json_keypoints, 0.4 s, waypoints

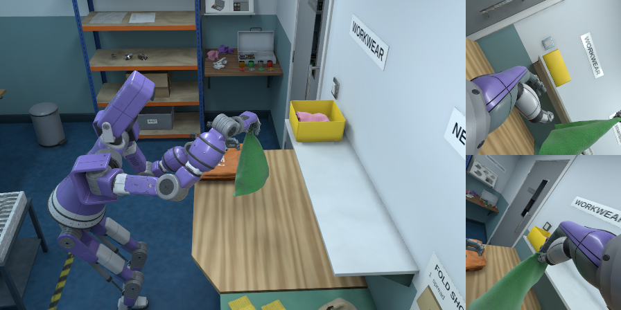R 653 -80 1313, 33 39 -86, 55 66 51, 0, tips 15 42 125, 21 52 126, 4 49 126, -13 47 122. L 591 144 1098, 53 -81 25, -83 -56 -5, 50, tips 14 -15 124, 21 -79 126, 4 -79 126, -12 -80 122. Base. Camera 492 -1473 2141, 5 83 -56, 100 -6 1
{"right": {"points": [614.1, -127.0, 1416.3, 647.6, -86.3, 1308.1, 658.6, -73.1, 1318.3], "thumb": [15.4, 42.4, 124.9], "index": [21.2, 51.7, 125.9], "middle": [3.9, 48.7, 125.9], "ring": [-12.7, 46.7, 122.0]}, "left": {"points": [527.1, 241.5, 1068.4, 561.8, 124.8, 1096.7, 619.6, 163.6, 1099.9], "thumb": [14.5, -14.6, 124.4], "index": [21.2, -79.5, 125.9], "middle": [3.8, -78.9, 125.6], "ring": [-12.4, -79.7, 121.6]}, "base": [0.0, 0.0, 0.000]}

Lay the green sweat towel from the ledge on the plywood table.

{"right": {"points": [620.1, -123.6, 1415.2, 650.8, -81.9, 1306.5, 661.0, -67.9, 1316.6], "thumb": [21.2, 84.4, 99.7], "index": [18.6, 25.5, 111.9], "middle": [5.3, 34.5, 117.2]}, "left": {"points": [521.6, 229.9, 1044.9, 556.4, 116.5, 1084.2, 614.1, 155.9, 1084.8], "thumb": [14.6, -14.3, 124.4], "index": [21.2, -79.7, 125.9], "middle": [3.8, -79.0, 125.6], "ring": [-12.4, -79.9, 121.6]}, "base": [0.1, -0.2, 0.000]}
